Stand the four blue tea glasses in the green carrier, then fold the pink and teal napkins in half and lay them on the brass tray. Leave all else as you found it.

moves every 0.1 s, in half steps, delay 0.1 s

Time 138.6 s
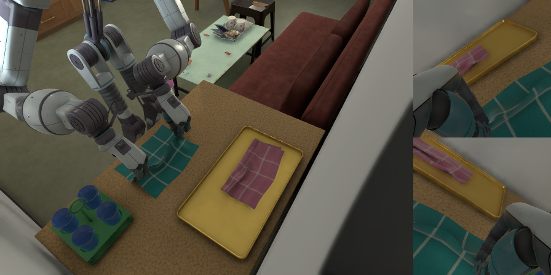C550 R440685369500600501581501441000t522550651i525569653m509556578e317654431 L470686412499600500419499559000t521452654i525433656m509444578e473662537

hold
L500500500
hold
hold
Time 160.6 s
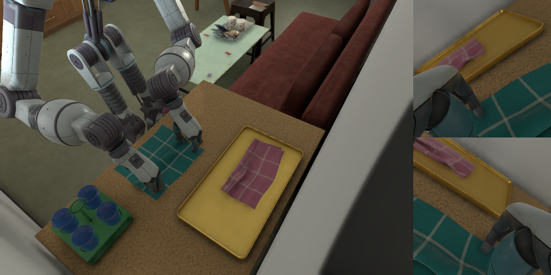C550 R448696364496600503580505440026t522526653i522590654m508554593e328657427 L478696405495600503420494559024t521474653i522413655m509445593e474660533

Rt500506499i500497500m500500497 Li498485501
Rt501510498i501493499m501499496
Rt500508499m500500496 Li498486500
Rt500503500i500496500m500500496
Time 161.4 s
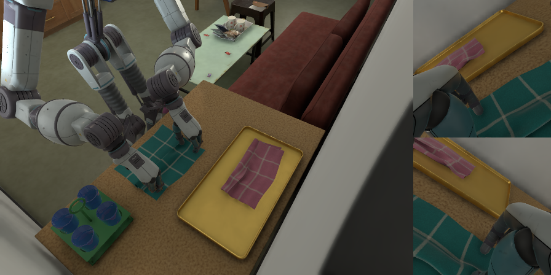C550 R448696364497600502580504440018t522533653i522588655m509554585e328657427 L478696405495600503420494559025t522473653i522409654m509445593e474660533

Rm500500502
R502508498m500500504 L506510497
R505510495 L507508495t499503500i498488501
R511510492m500500503 L511510492
R514508489t500499500i500501500 L516510489t499502500i498491501
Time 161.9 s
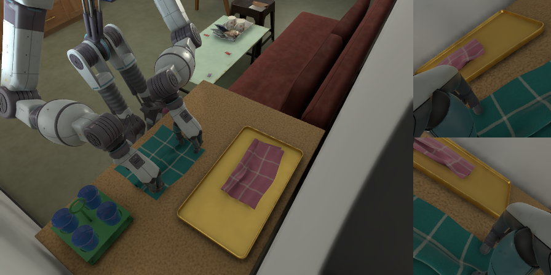C550 R448696363497600502580504440017t521532653i522586654m509554588e328657427 L479696405495600503420495559027t522474654i521407655m509445593e474660533

R520508486m500500502 L518510489i499491500
R524508484m500500502 L522510486i499492500
R525508481 L524510486t500499500i499493500
R525510480 L524510486
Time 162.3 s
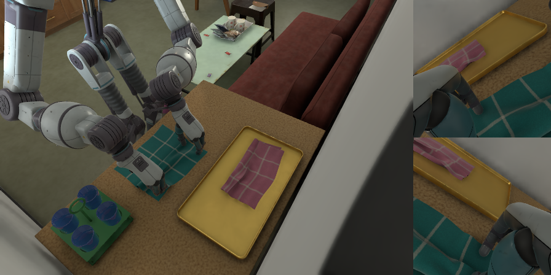C550 R452696361496600503580505440016t521531653i523581653m509554590e332658424 L481696403495600503419495559029t521476654i522408655m509445593e475659531

R523510480 L522510486i499493501
R523508482 L522510486
R523510482m500500501 L522510486i499493501
R523510482 L522510486
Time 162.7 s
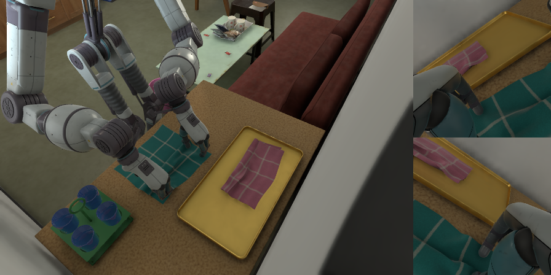C550 R456696358496600503580505440015t521531653i524579652m509554591e337658421 L485696400495600503420494559027t521475654i522409655m509445593e476657528

R520510484 L520510486
R512510490
hold
Rt500501501 Li499491500
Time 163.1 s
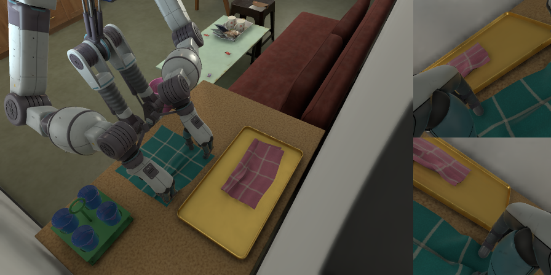C550 R460696355496600503580505440014t521531653i524577652m509554592e340658419 L488696398495600503419494559026t521475654i522410655m509445593e476656527

L506510497
R504504497 L506506497t500501500i498490500e508496499
R502488498502500502500t500498500i498511503 L504488497i498489500e526484498
R494472503t500494499i498512502m500500501 L496474503e536478500
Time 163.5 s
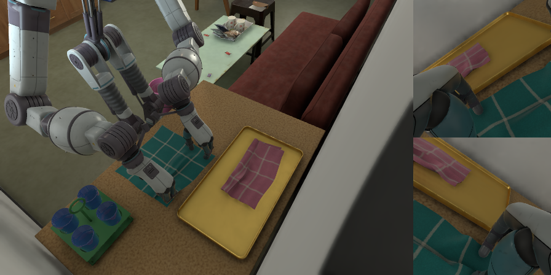C550 R460696355496600503580505440015t521532654i523580653m509554592e340658419 L488696398495600503419494559029t521475654i521406655m509445593e477656527

R480468514500498500500t500492500i499508501 L478470514t500501500i500501500e522488508
R460478527 L460480529i501507500e501506516
R451486533 L451490535i501508500e490516522
R451494535 L453496532
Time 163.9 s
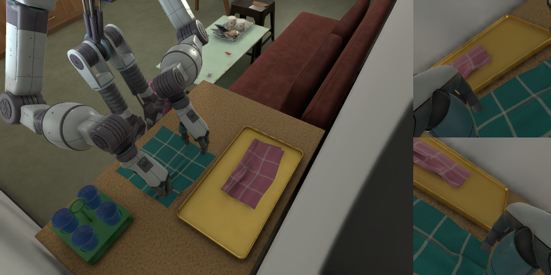C550 R454690359496600503581505441028t521525654i522591655m509554593e336657419 L483691402495600503419494559031t521476654i521404655m509445593e481654528

R456504530 L458506529
R466514524 L468518524
R480524514 L482526513
R491530508 L493528505
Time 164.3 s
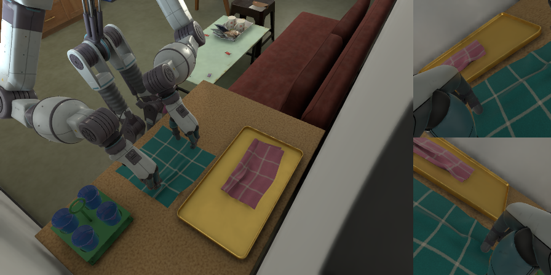C550 R446691364496600503581505441028t521524654i522592655m509554593e326656425 L476692407495600503419494559029t521476654i522407655m509445593e478658533

R498526502 L498526500
R500518500 L500518500
hold
hold
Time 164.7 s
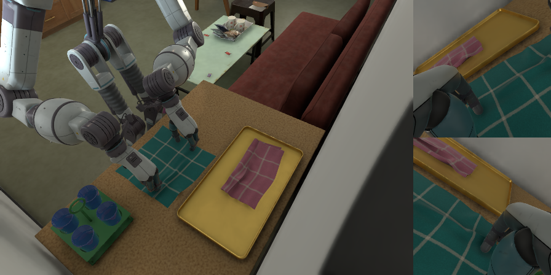C550 R446695365496600503581505441028t521524654i522591655m509554593e325656427 L475696408495600503419494559029t521476654i522408655m509445593e477659534

R498506500 L498508500
R492506503i499501500 L494508503
R485506509 L487506508
R480506514 L480506516i500502500
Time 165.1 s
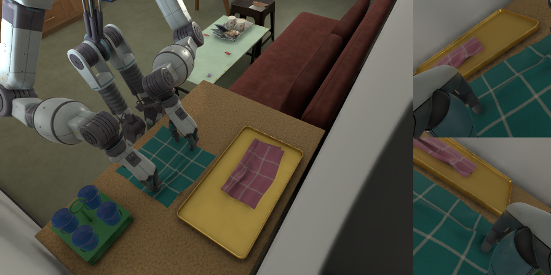C550 R445695366496600503581505441030t521524654i522594655m509554593e324656428 L474696408496600503419495559030t521476654i521406655m509445593e476659535

R476506516 L475506519
R473506519i500495499 L473506519i501506500
R476506516 L476506516
R486504511i501494499 L486504511i501507500
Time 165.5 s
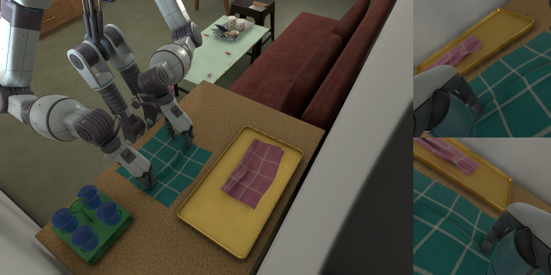C550 R441695368497600503581504441031t521524654i521596655m509554593e320655431 L470696411496600503419495559031t521476654i521404655m509445593e475661537

Ri500495500 Li501507499
Ri500495500 Li501506499
R500504500
hold
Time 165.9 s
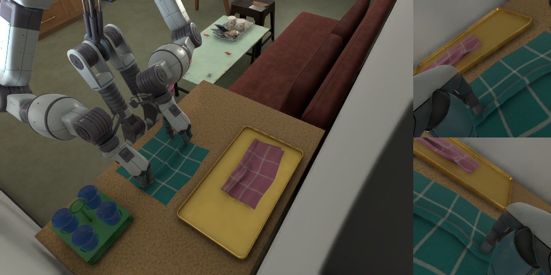C550 R439695370496600503581505441029t521524654i522592655m509554593e318655432 L469696412495600503419494559028t521476654i522409654m509445593e474662538

hold
R496504503502500502500 L496504503i500503500
R495506505 L495506505
R491506508i500497500 L491506508
R487506508 L488506510i500503500
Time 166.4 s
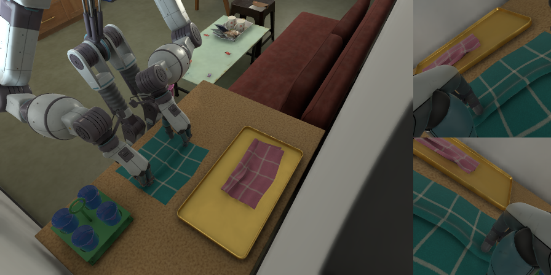C550 R439695370496600503581505441029t521524654i522592655m509554593e318655433 L468696413495600503419495559029t521476654i522408655m509445593e474662538

R487506508 L487506508
hold
hold
hold
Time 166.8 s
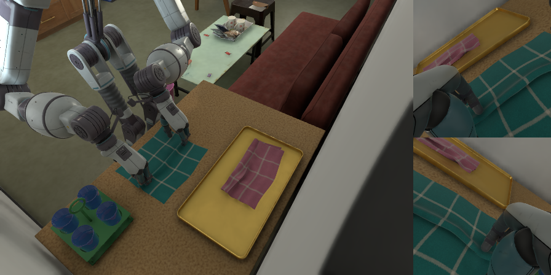C550 R437695371496600503581505441029t521524654i521593655m509554593e316654434 L467696414496600503419495559029t521476654i522407655m509445593e473663539

Rt500502499 Lt500498500
Rt500506500i501494500 L496506503502502500500t501494500i501506500
R496506503500500502500t500509500i501491500 Lt500491500i501509500
Rt500511500i502488500 L498506502500500500500t500489500i501513500
R498506502500500500500t500503500i501491500 L498504500500500498500t500495500i502514500
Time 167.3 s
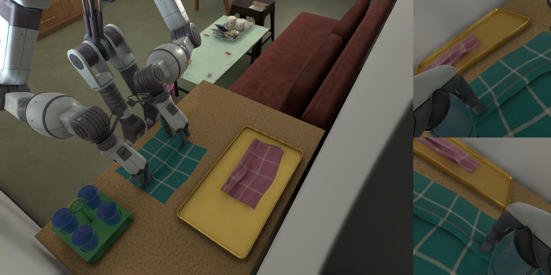C550 R437695371497600503581504441024t521529653i522592655m509554593e316654434 L467696414497600503420496559024t521471654i522408655m509446593e473663539

R498504502t501508498i502487497m500500499 Lt500495499i501508499
Rt501518495i503478494m500500496 Lt500499499i501506499
R498502500500500502500t503527491i505471490 Lt501488497i502514496m500500498
Ri503480493m500500496 Lt502480494i504523493m500501496
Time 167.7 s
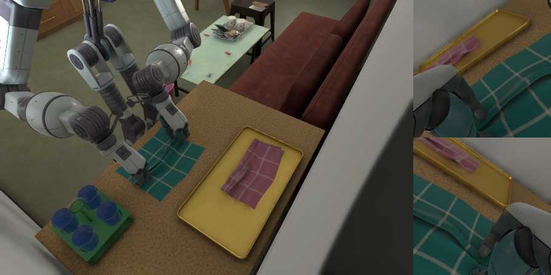C550 R437696372497600503581504441006t522539652i524577653m509554591e316654435 L466696414498600502419497559011t521464653i523418655m509445593e473663540

R502500500t501513495i502488496m500500496 Lt502476493i504524492
R500502500t501509497i501492498m500500496 Lt501486495i502513495m500500496
Rt501508498i501493498m500500496 L498502502t500495499i500504499m500500496
Rt501506499i501495499m500500496 Lt500499500i500500501m500500496
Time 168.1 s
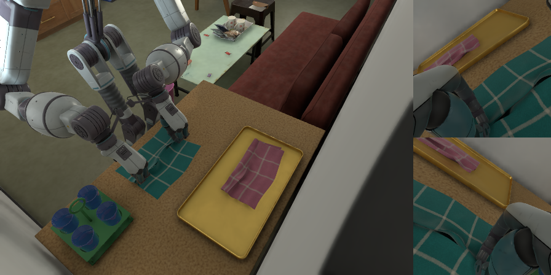C550 R437696371496600502581504441000t522551649i525566650m509554586e316654435 L466697414498600503420496559000t522449649i526436651m509446588e473663539

R500502500t500502500i500499500m500500496 L500502500t500502502i499498502m500500496
Rt500499501i499501501m500500496 Lt500503502i499497502m500500496
Rt500496502i499503502m500501497 Lt500503502m500500496
Rt500498501 Lt500501501i500500501m500499498
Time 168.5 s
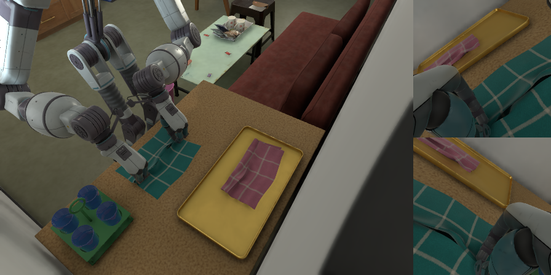C550 R437696371496600502581504441000t522550650i525567652m509554581e316654435 L466697414498600503420496559000t521452651i525433653m509446583e473663540

Rt501504499i501496499 L500502500t501495499i501505499
R500502500t501508498i501493498 Lt501490497i501510497m500499499
R500504500i501493498 L498504500t501490497i501510497
Lm500499498
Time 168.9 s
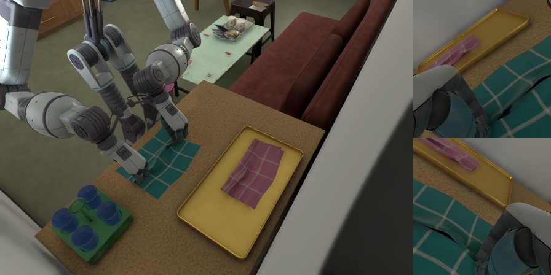C550 R437696371496600502581504441000t522551650i525567652m509555579e316654435 L466697414498600503420496559000t522450651i525435653m509445581e473663540

Rt501505499i501494498m500501499 Lt501492497i501507497
R498504500 L500504500t501491497i501508497
Rt501506498 Lm500500499
Ri501493498
R500504500
hold
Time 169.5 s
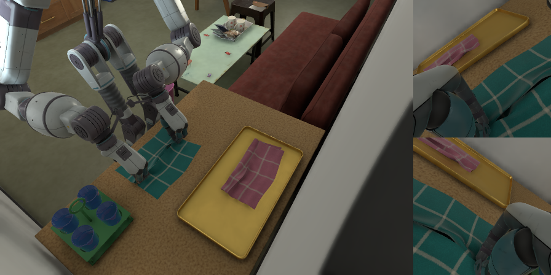C550 R437696372497600502581504441000t522552651i525566653m509556578e316654435 L466697414497600503420496559000t521450651i525435653m509444579e473663540

hold
Rt501507498
R500500500 L500500500
R498490500500500498500 L500490500498500498500
R498480500497500496500i501492497 L498480500
R500470502495500495500 L498470500495500497500
R500472502 L498472500495500497500
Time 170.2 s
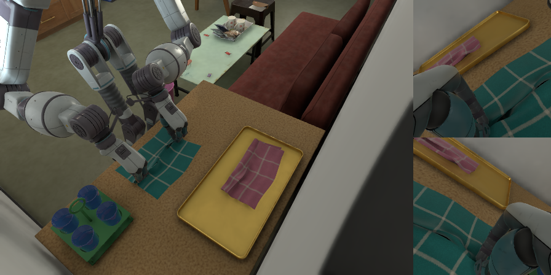C550 R437694372498600502581503441000t522551651i525567653m509556578e315654435 L466695414498600502420498559000t521450651i525435653m509444579e473663540

R500484500t500494502i499506502m500498507 L500484500
Rt500498502i500502502m500498515 L500498500t500502502i499497502m500502514
R500502500t500499502i500501502 Lt500501502i499499502
Rt500502501i500497501 Lt500499501i500501501
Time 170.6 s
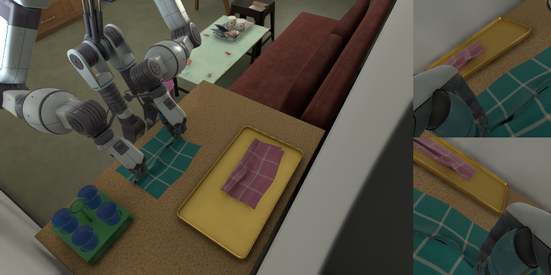C550 R437690372499600500581501441000t522548652i524570655m509554585e314654435 L466691414500600499419500559000t521450652i525434654m509445581e473663540

R500500502500500498500i500496500 Lt501500500i500502500
Rt500506498i501493498m500500499 Lt501494498i501507497m500499499
Rt501512496i502487495m500499496 L500500500t502488497i502512496m500500496
R502500498t501512496i502488496 L502500498t502488497
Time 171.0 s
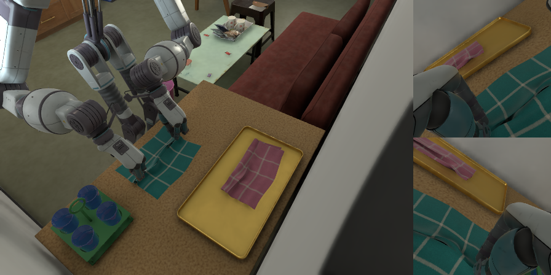C550 R437690372500600500581500441000t521550653i525567655m509554593e314654436 L466691414500600500419500559000t521451653i525434655m509446592e473663540

R511498492502500502500t500504499i500496499m500500496 L511498492502500502500t501496499i501503499m500500496
R522498486503500506500t500503499i500497499m500500496 L522498486503500504500t501498499i501503499m500500496
R531498480503500506500i501497499m500500496 L532498482505500505500m500500496
R535502478505500505500i501497499m500500497 L535502480505500505500m500500497
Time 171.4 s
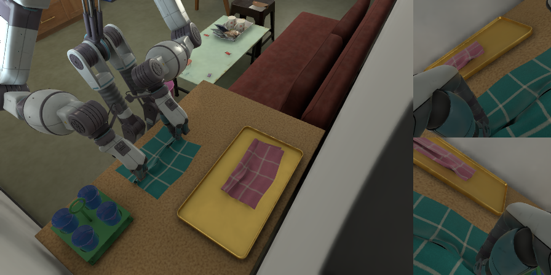C550 R438690371499600501581501441000t521551653i525566655m509554589e317654433 L467691413499600500419499559000t521450653i525435655m509446588e474662538

R529508481t501503499m500501498 L529508481503500504500i500503499
R522514484500500502500t500503499 L522516484
R512520490m500501500 L513520492m500500501
R509518494 L507518495e504498501
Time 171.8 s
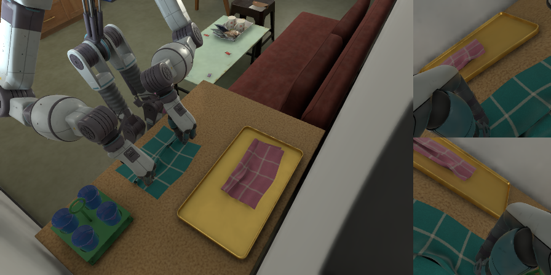C550 R445692366496600503581506441000t521550653i525567655m509554585e324655426 L474693409496600504420494559000t521451653i525434655m509446584e475660535

R504516499 L502518500t501498499
R502510500i500497499 L500512500t500498499
R500506500t500502499
L500502500
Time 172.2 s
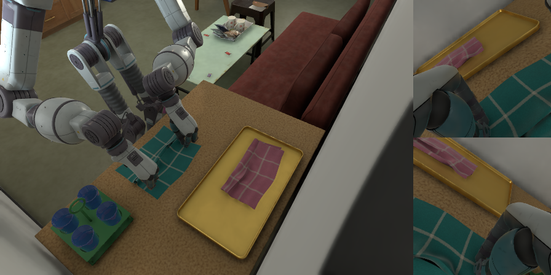C550 R446695366496600503581505441000t521550653i525567655m509555585e325656427 L475696408496600503420495559000t521451653i525435655m509446585e475660535

hold
Ri501498499
hold
R498504500 L500502500
R498506500 L500506500
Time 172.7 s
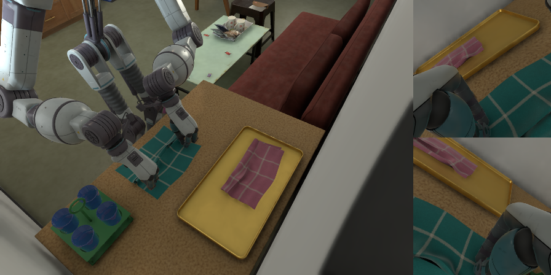C550 R446695366496600503581505441000t521550653i525567655m509555585e325656427 L475696408496600503420495559000t521451653i525435655m509446585e475660535

R500508500 L500508500
R500506500t501505499i501495499m500500501 L498508500t501495499i501504499
R500508500t501511497i501490497m500500499 Lt502489497i502510497m500500499
Rt502514495i502486495m500500497 Lt502486495i503514495m500499497
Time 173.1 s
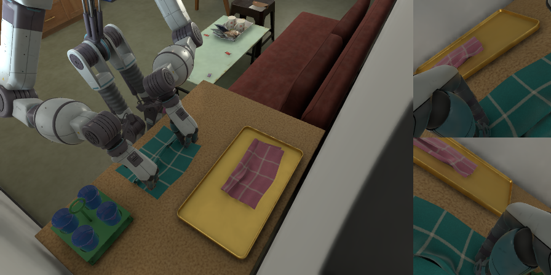C550 R446696366496600503581505441000t521550653i526566655m509555585e325656427 L475697408496600503420495559000t521451653i525435655m509446585e475660535

Lt502486495m500500496
Rt502514495m500500496 Lm500500496
Rm500500497 L498508498m500499497
Ri502486495m500501497 Li501514495m500499498
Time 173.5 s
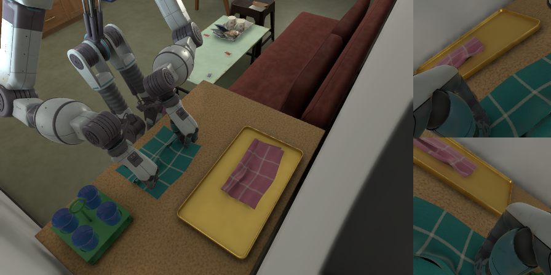C550 R446696365496600503581505441000t521551652i526565655m509555582e325656427 L475697408496600503419495559000t521450652i527436655m509445582e475660536

Lm500499498
R504508497 L501506496
R509508494 L509506492t502486496
R514506489 L516506487
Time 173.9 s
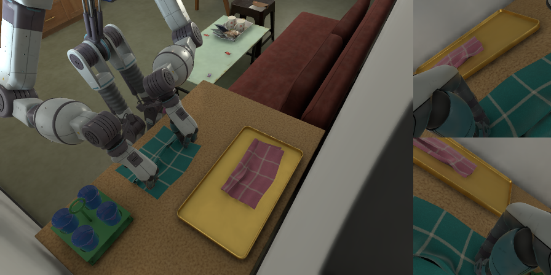C550 R446696365496600503580505441000t521551653i526565655m509556579e325656427 L475697408496600503419495559000t521450653i526437655m509444579e475660535

R520506486t502515495 L522506484
R523506482 L526506483
R523508482 L528508483
R523508482 L528508483
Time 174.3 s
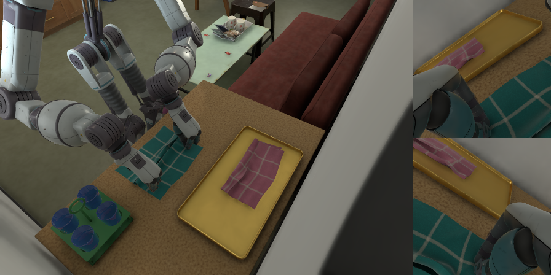C550 R450696363496600503581505441000t521550653i526563654m509556579e329657425 L479697405496600503420495559000t520451653i526438654m509444579e476659533

R523508482 L529508481t503483494i502512495
R523508482 L529508481
R523508482 L527508481
R523508482 L528508483t502484495
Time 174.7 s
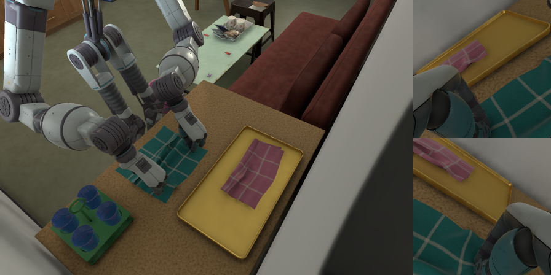C550 R454696360496600503581505441000t521550653i526563654m509556579e334657422 L484697402496600503420495559000t521451653i527438654m509444579e477658530

R525510480 L528508483
R523510480502500502500 L529508481
R523510482 L529508481
R523510482500500500500 L528508483502500502500
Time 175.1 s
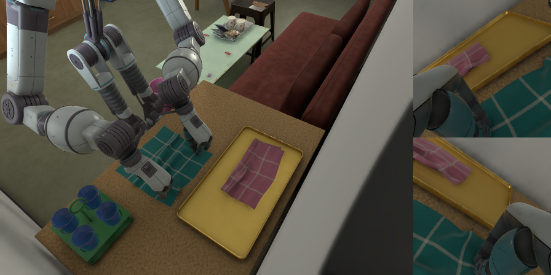C550 R458696356496600504581506441000t521549653i526562654m509556579e339657418 L488697399496600503420495559000t520452654i527439654m509444579e478656528

R522508484 L524508486
R514510489 L516508489
hold
L506508497
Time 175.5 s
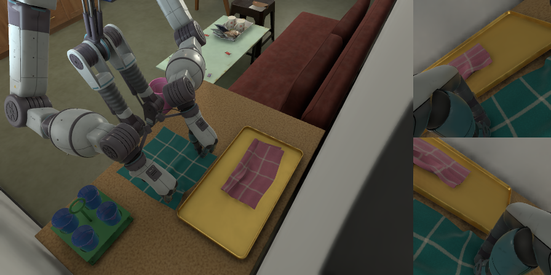C550 R462696354496600504581506441000t520549653i527562654m509556579e342657416 L492697396495600504420493559000t520452654i527439654m509444579e479654525

hold
R504506497i501490496 L506506497
R504498497t502507497i500499498m500499503 L504496497500498498500t502493497i499502499m500501503e521488503
R502486498t501490500i497517502m500500507 L502486500499498496500t501510500i497484502m500502509e537480502
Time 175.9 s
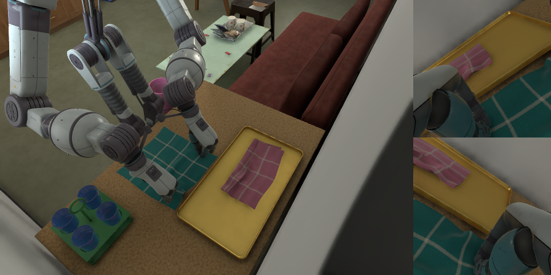C550 R462696354496600504581506441000t520549653i526563654m509556579e342657416 L492697396495600504420494559000t520451654i527438654m509444579e479654525

R493478505t501479501i496524501m500497511 L493478505t501520501i497474501m500501509e527484505
R482478513i496520500m500498510 L480480512i496478500m500500508
R475486520t500483500i498514499m500500503 L470486517t500516500i497484499m500500507
R471496521m500501503 L469496520500500500500m500500503
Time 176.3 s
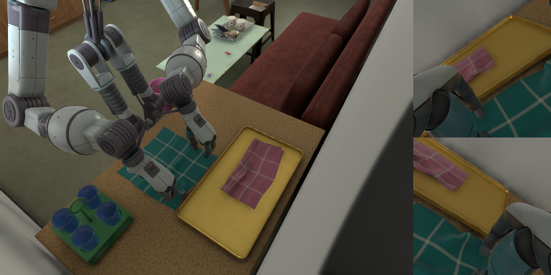C550 R460692355496600503581505441017t521531654i522585655m509553591e340657416 L490693397497600503419495559018t521468654i523414655m509446589e484652526

R473500521 L470500517m500500503
R473500521i500502500 L470502515
R473500523 L468502518
R471502521 L469502520e494508511
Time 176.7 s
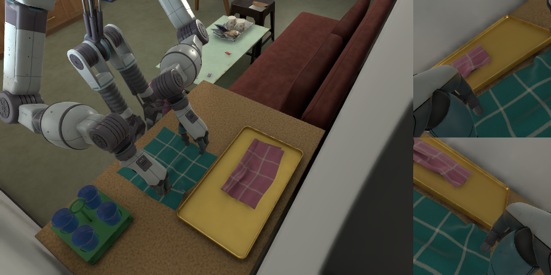C550 R454691360496600503581505441026t521526653i522590655m509554592e334656419 L484693401497600503419496559026t521474653i522410655m509446592e482654529

R475506519 L472506517e496506511
R480514516 L478512512
R488520510 L485520509
R495520505 L493522505
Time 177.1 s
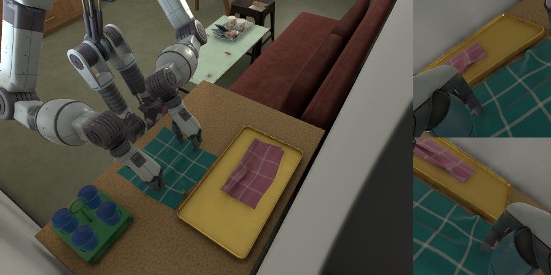C550 R449693364496600503581506441026t521526653i522590655m509554592e329656423 L478694404497600503419496559026t521474653i522410655m509446593e480656531

R498518502 L498520502
R500512502 L500512500
R500508500 L500510500i500499500
hold
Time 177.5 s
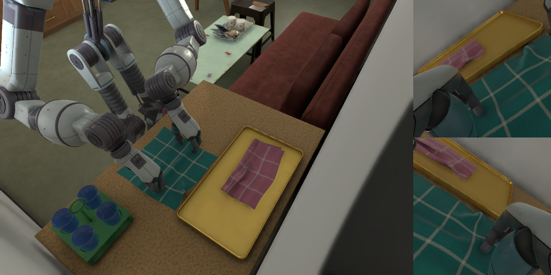C550 R449695364496600503581505441026t521526653i522590654m509554592e328656425 L478697405497600503419496559025t521474653i522411654m509446593e479657532

hold
hold
L500508500
R494506503500502502500 L496506503
R491506506 L491506506i500499501
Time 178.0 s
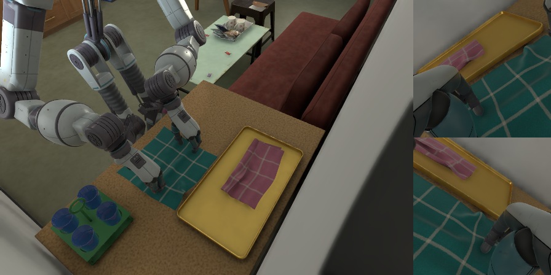C550 R449696364496600503581505441026t521526653i522590654m509554592e328656425 L478697405497600502419497559026t521474653i522410654m509446593e479657532

R485506509 L487506508503500504500
R482506511i499497500 L484506513
R478506514i500495500 L480506516
R476506516i500494500 L477506518505500503500i501507499
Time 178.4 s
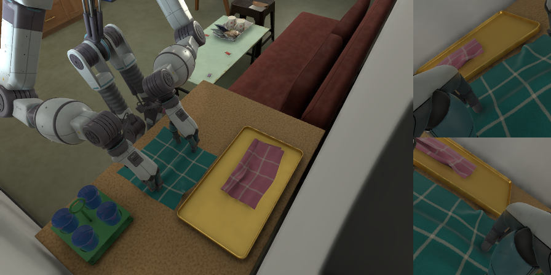C550 R446695366497600503580504440028t521525653i521595655m509554592e325656427 L475696407497600502419496559029t521474653i521403656m509446593e478658534

R477506518i500492500 L476504516i501509499
R476504516 L476504516503500506500i501509499
R476504516i500493499 L478504514i501508499
R480506514i500493499 L480502514503500504500i501507499
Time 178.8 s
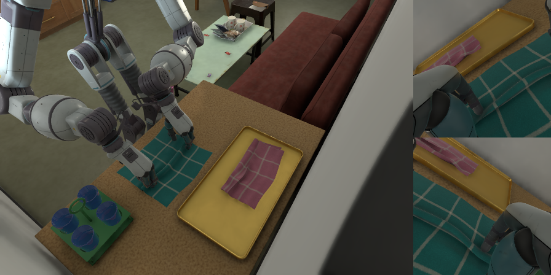C550 R442695369496600503580504440027t521525653i522591655m509554592e321655430 L470696410495600503419494559027t521474653i522409655m509446593e476660536

R487506508i500495499 L487502508
L494502503
R498504502 Li500501500
Ri500497499 Li499500500
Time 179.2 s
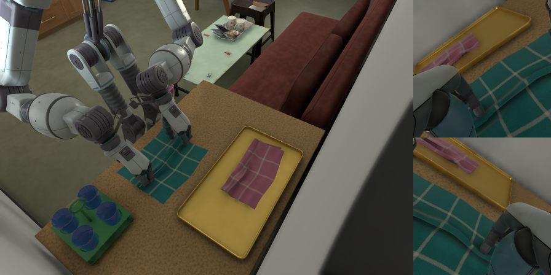C550 R440695371496600503580505440026t521525653i522589655m509554592e318655432 L468696412494600504419493559024t521474653i523414654m509446593e475661537

R500504500 Li499499501
R506506497i500498500 L505504495i499498501
R511506492i500499500 L512506490i499497501
R518506487i499501500 L518506487i499495500
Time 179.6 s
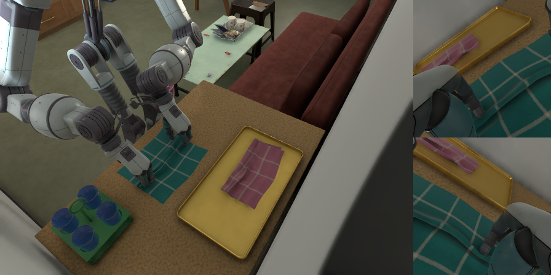C550 R440696370496600503580505440024t521525653i523585654m509554592e319655432 L469696411494600504419493559023t521474653i523416654m509446593e475661536

R524508484i499504501 L524506484i499493500
R525508481i498507501 L527508481i499492501
R525508480i498509502 L527508481i498491501
R525508480i498511502 L527510481i498490501
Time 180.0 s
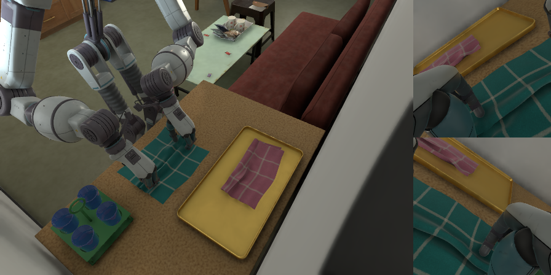C550 R444696368496600503580505440022t521525653i523582653m509554592e323656429 L472697408494600504419493559024t521475653i523415654m509446593e476659534

R525510480i498513502 L529510481i498490501
R525510480500500502500i498514501 L530510483i498489501
R523510482i497515501 L528510483i498488502
R516510487i497516501 L518510489i498487502
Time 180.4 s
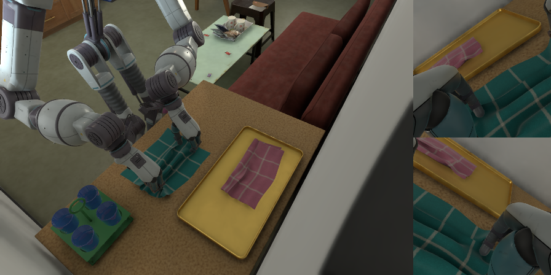C550 R449696364496600503580505440024t521525653i523585654m509554592e328656425 L478697405494600504419493559024t521474653i523415654m509446593e477658532

Ri497515501 L509510494502500500500i498486502
Ri497515501 Li498485501
Li498484501
Ri498514501 Li498484501
